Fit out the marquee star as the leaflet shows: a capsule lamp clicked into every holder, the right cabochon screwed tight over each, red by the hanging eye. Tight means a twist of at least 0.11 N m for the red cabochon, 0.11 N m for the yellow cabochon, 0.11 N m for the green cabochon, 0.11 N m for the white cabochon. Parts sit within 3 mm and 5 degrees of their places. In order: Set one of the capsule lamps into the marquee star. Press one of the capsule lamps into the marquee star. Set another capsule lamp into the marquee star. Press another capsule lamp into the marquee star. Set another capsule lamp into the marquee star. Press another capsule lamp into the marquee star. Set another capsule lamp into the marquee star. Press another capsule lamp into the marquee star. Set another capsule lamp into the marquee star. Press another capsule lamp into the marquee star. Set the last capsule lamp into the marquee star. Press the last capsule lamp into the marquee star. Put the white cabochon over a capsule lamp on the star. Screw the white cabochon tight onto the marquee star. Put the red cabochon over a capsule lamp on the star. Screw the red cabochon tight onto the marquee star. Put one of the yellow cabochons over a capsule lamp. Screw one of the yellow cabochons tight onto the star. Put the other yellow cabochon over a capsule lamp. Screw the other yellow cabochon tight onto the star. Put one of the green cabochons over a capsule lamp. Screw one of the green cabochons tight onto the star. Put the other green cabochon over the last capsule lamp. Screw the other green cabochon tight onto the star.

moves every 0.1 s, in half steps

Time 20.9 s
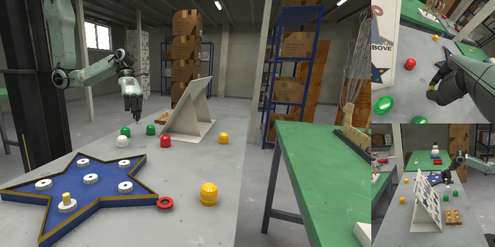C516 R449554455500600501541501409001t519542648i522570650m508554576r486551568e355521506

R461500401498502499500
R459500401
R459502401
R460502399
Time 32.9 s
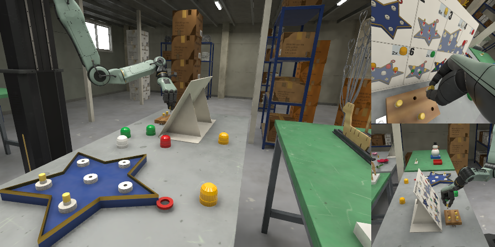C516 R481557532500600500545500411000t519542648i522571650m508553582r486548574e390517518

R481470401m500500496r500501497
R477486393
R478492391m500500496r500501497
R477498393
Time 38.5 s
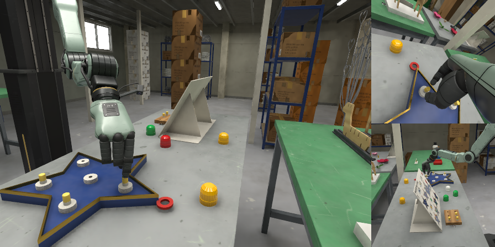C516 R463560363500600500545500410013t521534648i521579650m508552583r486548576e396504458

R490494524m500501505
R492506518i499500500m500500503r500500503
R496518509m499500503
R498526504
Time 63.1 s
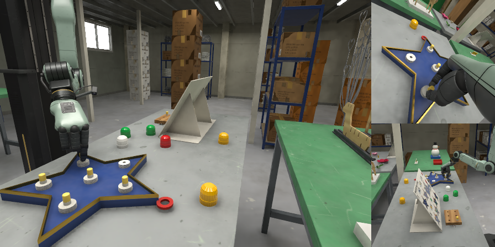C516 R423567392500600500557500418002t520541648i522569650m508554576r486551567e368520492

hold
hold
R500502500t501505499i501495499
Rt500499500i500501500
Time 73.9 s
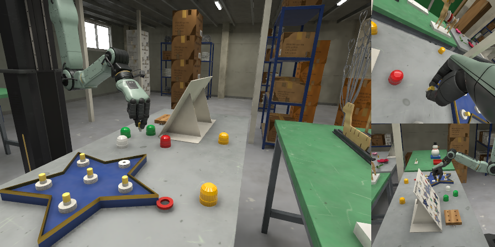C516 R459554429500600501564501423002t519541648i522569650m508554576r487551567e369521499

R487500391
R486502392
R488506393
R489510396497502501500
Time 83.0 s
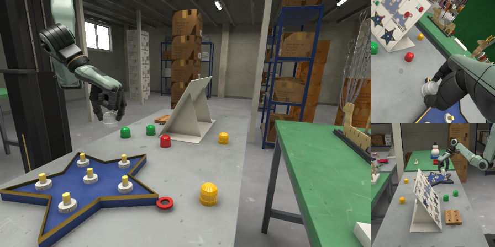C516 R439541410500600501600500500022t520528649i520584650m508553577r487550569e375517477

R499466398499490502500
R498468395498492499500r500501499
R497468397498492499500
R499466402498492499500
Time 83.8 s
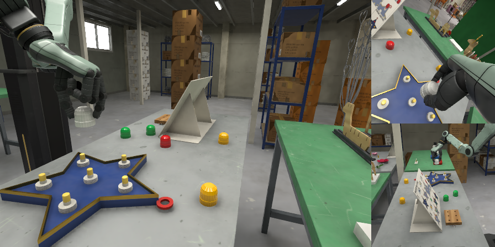C516 R439529371500600501599500511022t520527649i520584650m508554576r487551568e384497440

R500496494
hold
hold
hold
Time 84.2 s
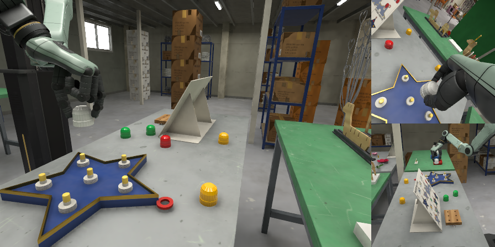C516 R439528370500600500599500511022t520527649i520584650m508554576r487551568e384496440

hold
R499504502
R499516502e500516500
R500532500e501532498
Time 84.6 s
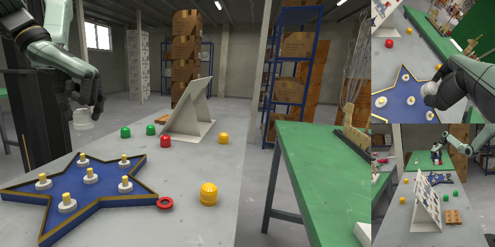C516 R439531370500600500599500511022t520527649i520584650m508554576r487551568e384498440

R500544500e500542500
R500548500e499542502
R500546500e499540502
R500538500e500538500
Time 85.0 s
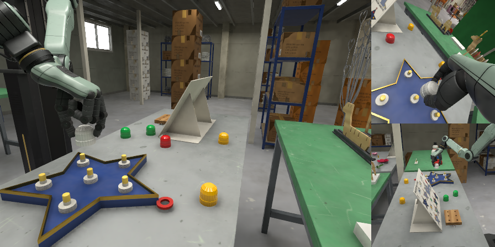C516 R439541370500600500599500511022t520527649i520584650m508554576r487551568e384507440

R500534500e501538498
R502536501e500540500
R502536501e500540500
R500528500e502538496
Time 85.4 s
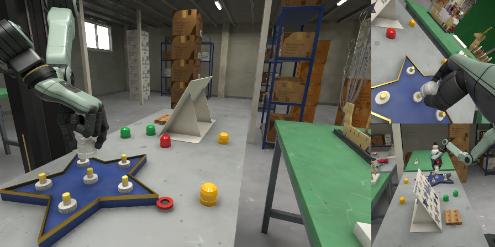C516 R439549370500600500599500511022t520527649i520584650m508554576r487551568e384516440

hold
hold
hold
hold
hold
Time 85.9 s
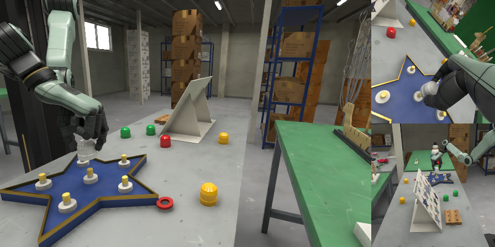C516 R439550370500600500599500511022t520527649i520584650m508554576r487551568e384518440

R500508500500494500500
R501514503500488500500
R501518503500480500500
R500520500502476501500
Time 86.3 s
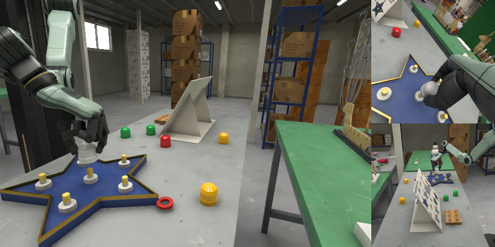C516 R439553370500600500598500520022t520527649i520584650m508554576r487551568e384517438

R501518498502480501500
R500514500500484500500
hold
hold
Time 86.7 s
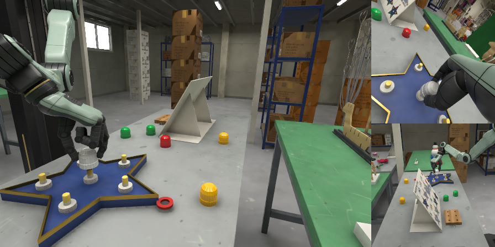C516 R439556370500600501595500532022t520527649i520584650m508554576r487551568e385514436

hold
R500500500
R500504500
R500516500t500512497
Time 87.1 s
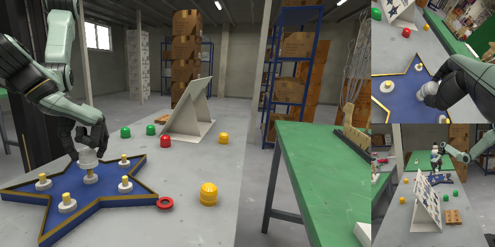C516 R439556370500600500595500532022t520527649i520584650m508554576r487551568e385514436

R500530500
R500534500
R502532501
R502526501
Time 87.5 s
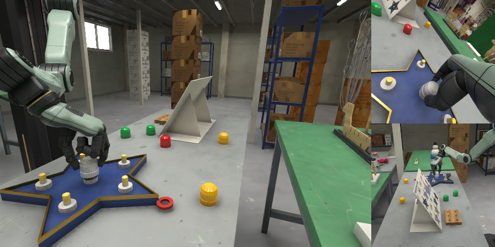C516 R439563370500600501595500532023t519527648i520584650m508554576r487551568e385515436

R500518500
R499514502
R499512502
R500508500
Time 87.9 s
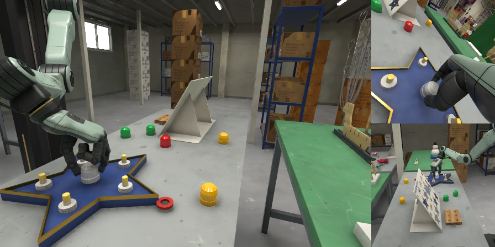C516 R439567370500600500595500532023t519527648i520583650m508554576r487551568e385515437

hold
hold
R500504500500532500500
R500504500500564500500
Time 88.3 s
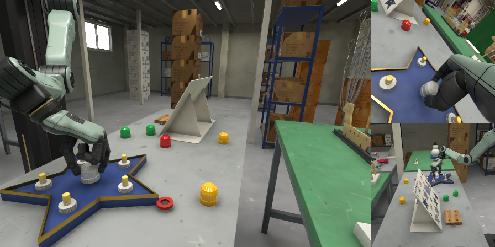C516 R439567370500600501598500522023t520527648i520583650m508554576r487551568e384518439

R499504502499574502500
R499504502499576502500
R500504500498576499500
R500504500498574499500
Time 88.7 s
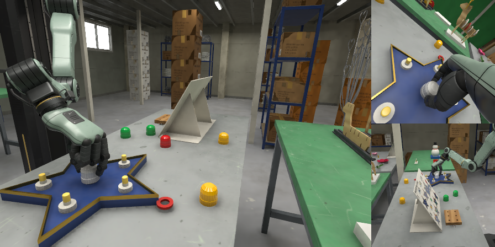C516 R439567370500600500594500466023t519527648i520583650m508554576r487551568e381529454

R500504500500572500500
R500504500500570500500
R500504500499568502500
R499504502499566502500
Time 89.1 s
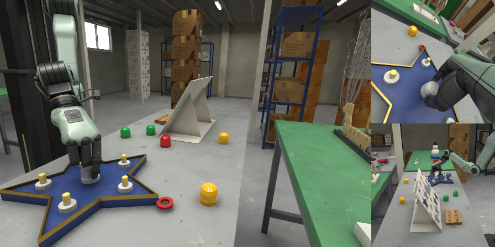C516 R439567370500600501563501422023t519527648i520583650m508554576r487551568e381534465

R499504502499566502500
R500504500499566502500
R499504502499568502500
R499504502499568502500
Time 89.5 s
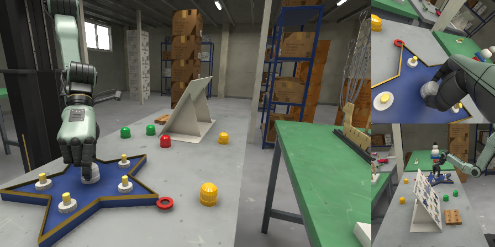C516 R439567370501600500517500401023t519527648i520584650m508554576r487551568e385534468

R499504502499570502500
R499504502499572502500t502512499i501488498
R500504500501572503500
R500504500501576503500
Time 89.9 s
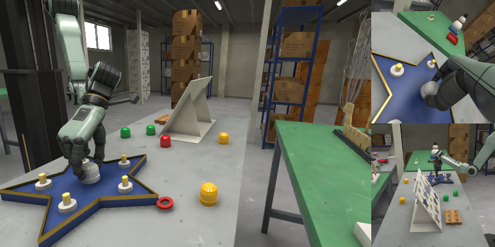C516 R439567370501600500464500407023t519527649i520584650m508554576r487551568e394531465

R499504502501580503500
R499504502501580503500
R500506500502578501500
R499504502502576501500
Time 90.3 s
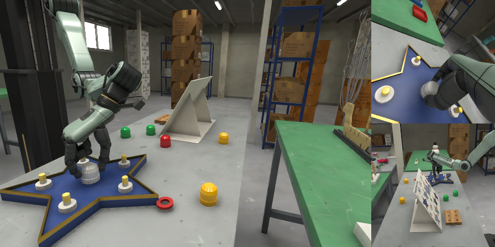C516 R439567370501600500417500444022t519527649i520584650m508554576r487551568e406521455

R499504502501562503500t501506499i501493499
R499504502501534503500t500501500i500499500
R499502502502506501500t500499500i500501500
R499502502502484501500
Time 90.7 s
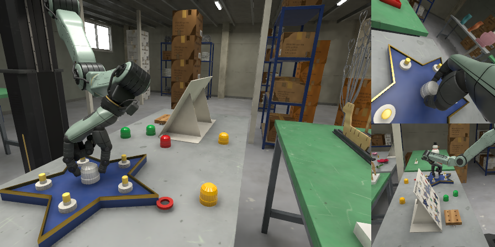C516 R439567370500600500405500469024t519526649i519585650m508554576r487551568e411513449

R499502502500462500500t500499500i500501500
R500500500500440500500t500499500i500501500
R500500500500428500500t500495500i500505500
R500500500498422499500t500493499i500507499m500499506r500498505
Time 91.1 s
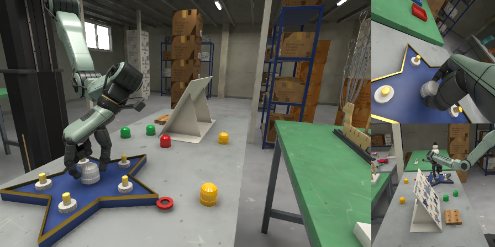C516 R439567370499600501426500433027t520524649i519587650m508554576r487551568e403523458

R499500502499420497500t500495499m500498509r500497508
R499500502501422498500t500498500i500502500m500499510r500497508
R498500499498426499500t500501500m500500507r500499507
R501500498498428499500m500501505
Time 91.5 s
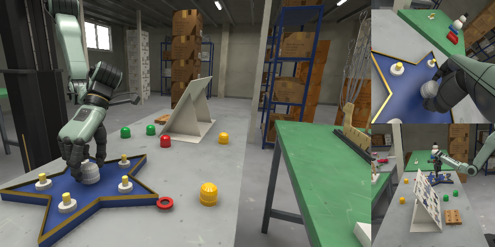C516 R439567370499600501477500403034t519520649i519592650m508552586r487548576e392532467

R500500500501430498500i500499500r500500503
R500500500501432498500
R498500499499434497500r500500501
R499500497500434496500
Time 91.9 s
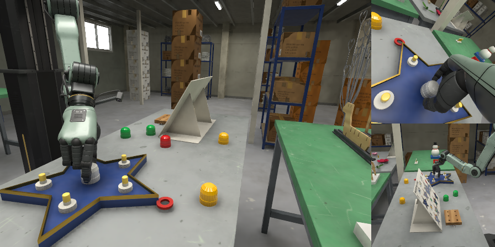C516 R439567370499600500530500405033t519520648i519592650m508553589r487548579e384535468

R500500500502434496500
R500500500501434498500
R500500500501434498500
R500500500503434499500
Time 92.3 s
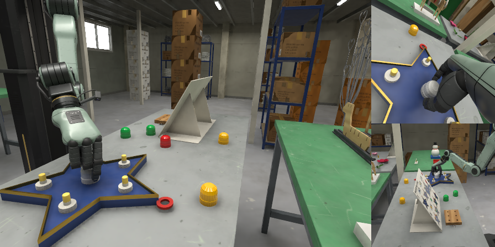C516 R439567370499600499573500432033t519520648i519592650m508553589r487548580e381533464

R499500497503432499500
R501498498503430499500
R500498500503428499500
R498498499503424499500
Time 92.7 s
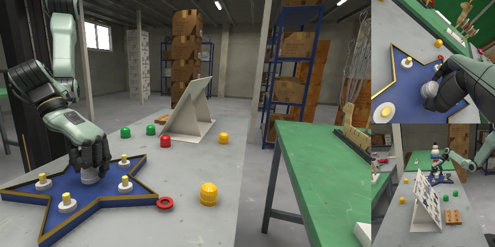C516 R439567370499600499598501479033t519520648i519592650m508553589r487548580e381527452

R500498500503422499500
R500498500503424499500t500502500i500497500
R500498500503430499500t500505500i500495500
R500498500502434501500i500495500
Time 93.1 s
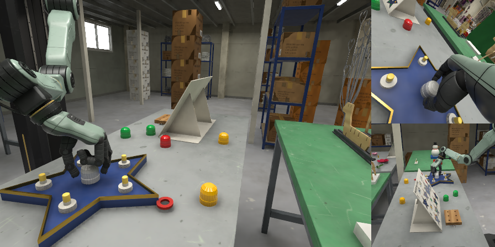C516 R439568370500600499593500536030t520522648i520590650m508553589r487548580e386515436

R499496502502442501500t500504500i500495500
R500496500502460501500t500503500i500495500
R500498500502478501500t500503500i501495500
R499498502500490500500t500501500i500497500
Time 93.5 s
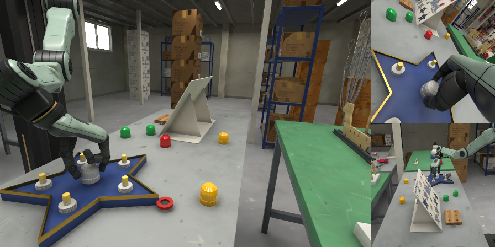C516 R439567370500600500577500564025t520525649i520586650m508553589r487548580e390504427

Rt500505499i501494499m500500499r500500498
Rt500510498i501490497m500500496r500500496
R500500500t501511498i502488497
Rt501512498i502488497m500500496r500500496
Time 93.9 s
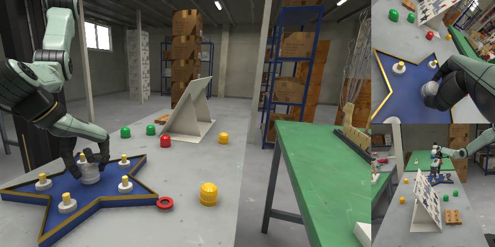C516 R439567370500600500576500565023t520526648i520584650m508553586r487548576e390503427

Rm500500496r500500497
R500498500500510500500i501488498m500500496r500500497
R500498500500532500500m500500496r500501497
R500500500500550500500
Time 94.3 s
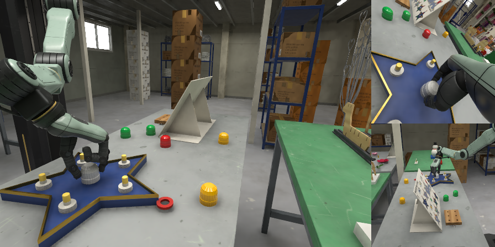C516 R439567370500600500583500556023t520526648i520584650m508553581r487548573e389507430

R500500500500558500500m500500496r500501497
R498500499500564500500
R498500499500572500500m500500497r500501497
R500500500498576499500m500501498
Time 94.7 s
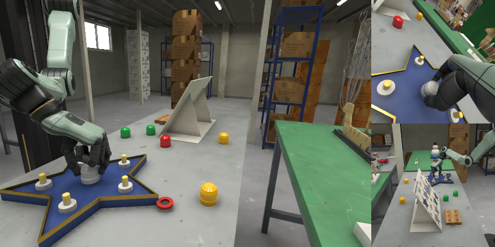C516 R439567370499600501600501509023t520527649i520584650m508553577r487550569e383521443

R499500502498576499500
R499500502500574500500r500502499
R500500500500572500500
R500500500497570501500
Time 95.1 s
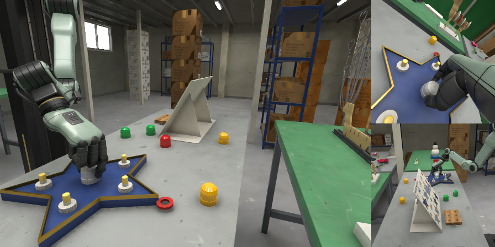C516 R439567370500600501588500453023t519527649i520584650m508554576r487552568e381531458

R499500502497568501500
R499500502499566502500
R500500500499566502500
R500500500499566502500
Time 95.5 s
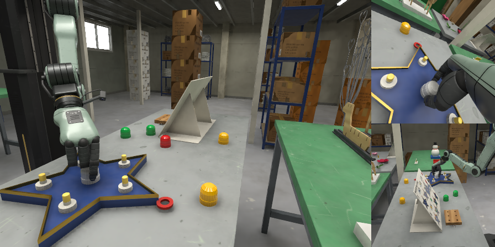C516 R439567370500600500553500415023t520527649i520584650m508554576r487552567e382534467

R499500502499564502500
R499500502499566502500
R499500502499566502500
R499500502502568501500
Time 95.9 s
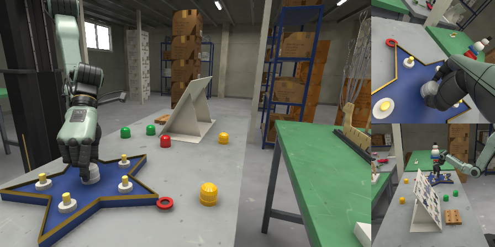C516 R439567370500600500505500400023t520527649i520584650m508554576r487552567e387534469

R499500502502570501500
R499500502501572503500
R499500502501574503500
R500500500501578503500
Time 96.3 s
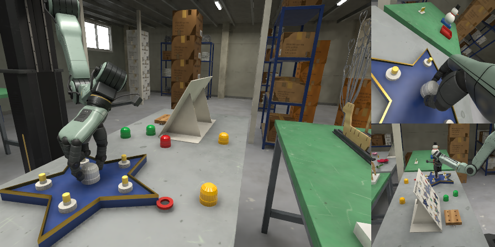C516 R439568370500600500451500413023t520527649i520584650m508554576r487552567e396529464

R499500502501580503500
R499500502500576500500
R500500500500572500500
R500500500502562501500t500507499i501493499
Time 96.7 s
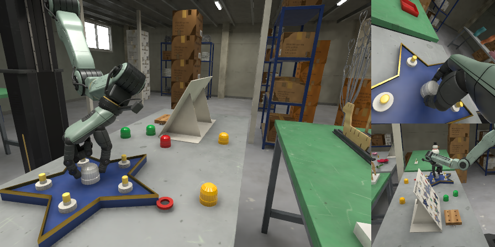C516 R439568370500600499411500455023t520527649i520584650m508554576r487552567e408518453

R499498502502536501500t500501500i500499500
R499498502502508501500t500499500i500501500
R499500502500484500500
R500500500500462500500t500499500i500501500
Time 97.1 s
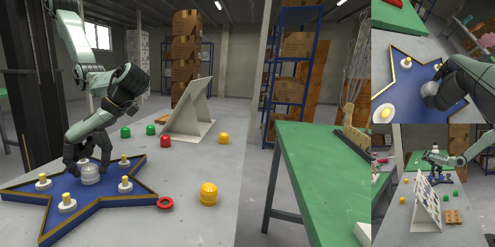C516 R439568370500600500406500465026t520525649i520586650m508554576r487552567e410515450

R502500501500442500500i500501500
R502500501500428500500t500496500i500504500
R500500500500422500500t500495500i500506500m500499505r500498505
R498500499499422497500t500496500m500500507r500499506
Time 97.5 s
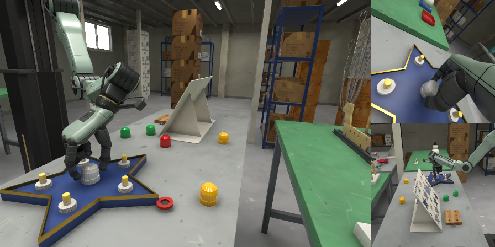C516 R439568370499600501436500423031t520522649i520590650m508554577r487552568e401526460

R498500499499422497500t500499500i500502500m500500507r500499506
R500500500498424499500m500500507r500499506
R500500500499426497500m500499506r500498505
R500500500499428497500m500499505r500498505
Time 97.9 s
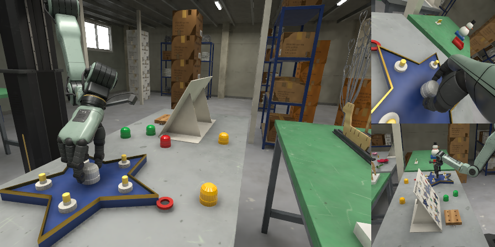C516 R439568370499600501489501401033t520521649i520592650m508553586r487549577e389533468

R501498498499432497500
R501500498501434498500
R500500500501436498500
R498500499501434498500
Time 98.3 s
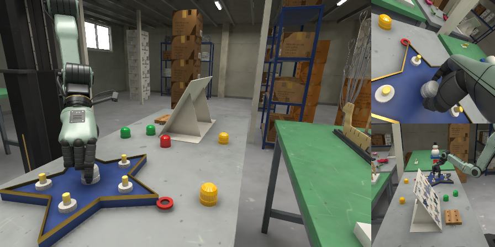C516 R439568370499600500540501408032t520521649i520592650m508552589r487548579e383535468

R498500499501434498500
R500500500502434496500
R501500498502432496500
R501498498501432498500
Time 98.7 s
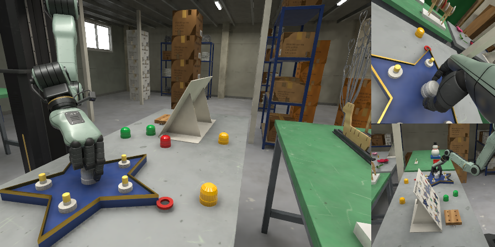C516 R439568370499600500580500441032t520521649i520592650m508552589r487548579e381532461

R500498500503430499500
R500498500503426499500
R499498497503424499500
R501498498503424499500
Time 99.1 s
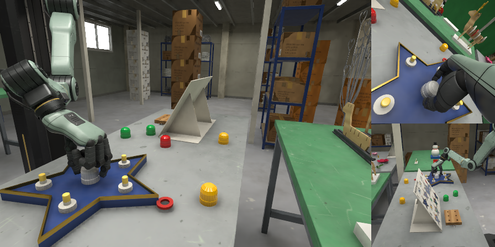C516 R439568370499600500600501493032t520521649i520592650m508552589r487548579e382525448

R500498500503424499500t500503500i500497500
R500498500503428499500t500505500i500494500
R500498500503434499500
R500496500502442501500t499504500i500494500
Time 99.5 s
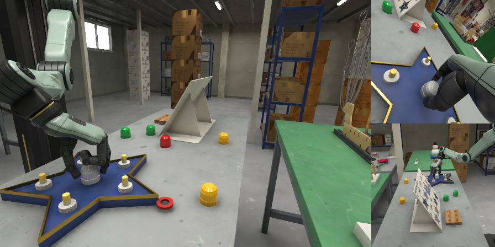C516 R439568370500600500588500547026t520524649i520587650m508552589r487548579e387511433

R500496500500458500500t499504500i500494500
R500498500500476500500t499504500i500494500
R499498502502490501500t500502499i500496499
Rt500506499i501492498m500500498r500500498
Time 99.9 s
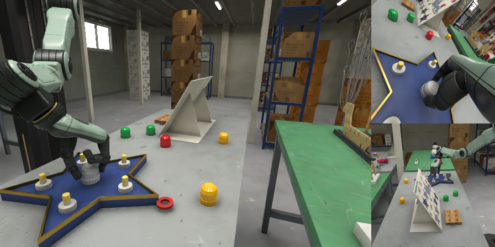C516 R439568370500600500576500565023t519526649i520584651m508552589r487548579e390503427

Rt501511498i502488497m500500496r500500496
Rt501512498i502488497
Rt501512498i502487498m500500496r500500496
Rm500500496r500500497
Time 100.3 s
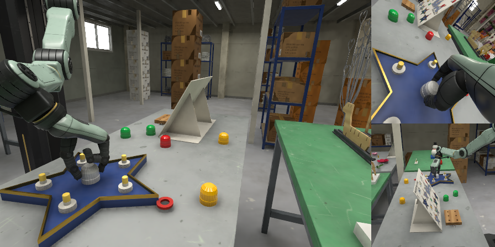C516 R439568370500600501576500565022t519527649i520583650m508552585r487548575e391503427

R499498502500506500500m500500496r500500497
R500500500500528500500m500500496r500501497
R498500499498550499500
R498500499498558499500i501488497m500500496r500501497
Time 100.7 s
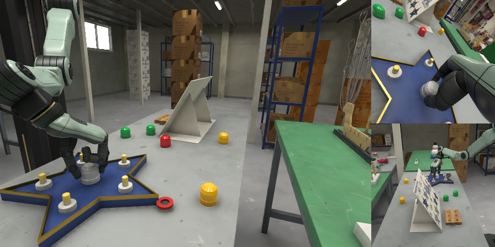C516 R439568370500600500588500548022t519527649i520583651m508552580r487549571e387510432

R498500499500564500500
R500500500499572502500t502512498m500501497r500501497
R500500500499578502500
R497500501498578499500
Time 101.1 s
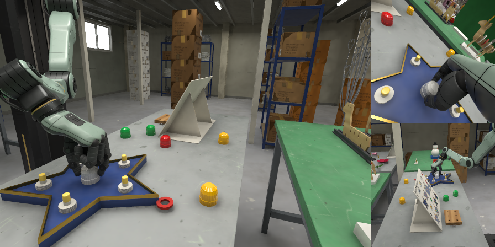C516 R439568370499600501600501496023t519527649i520583650m508553576r487550568e382524446

R497500501498576499500m500501499r500502499
R499500502498574499500
R500500500497570501500
R500500500499568502500
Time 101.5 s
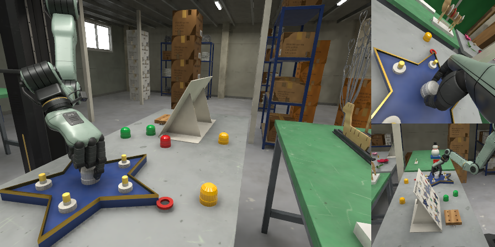C516 R439568370500600501582500443023t519527649i520584650m508554576r487552567e381532460

R499500502499568502500
R499500502497568501500
R499500502497566501500
R499500502499566502500
